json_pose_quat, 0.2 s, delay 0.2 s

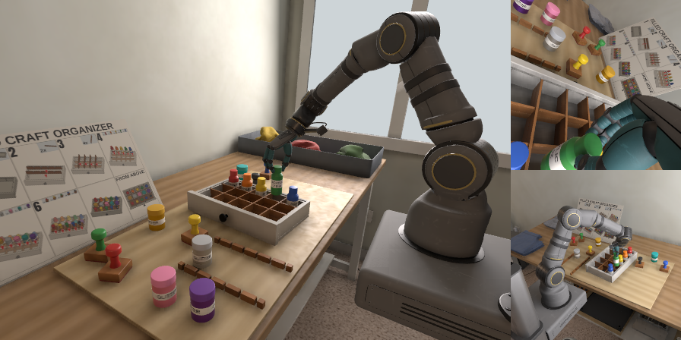R 480 -104 150, 0 -1 -100, 65 76 0, 17, tips 13 25 104, 18 56 105, 3 54 104. Base. Camera 121 638 421, 48 -82 -32, -86 -52 4
{"arm": {"position": [0.480, -0.104, 0.150], "rotation": [0.003, 0.347, 0.938, -0.003], "gripper": 0.017, "thumb": [0.013, 0.025, 0.104], "index": [0.018, 0.056, 0.105], "middle": [0.003, 0.054, 0.104]}, "base": [0.000, 0.000, 0.000]}

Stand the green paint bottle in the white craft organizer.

{"arm": {"position": [0.478, -0.104, 0.117], "rotation": [-0.008, 0.347, 0.938, 0.019], "gripper": 0.003, "thumb": [0.015, 0.041, 0.099], "index": [0.017, 0.044, 0.102], "middle": [0.004, 0.050, 0.103]}}
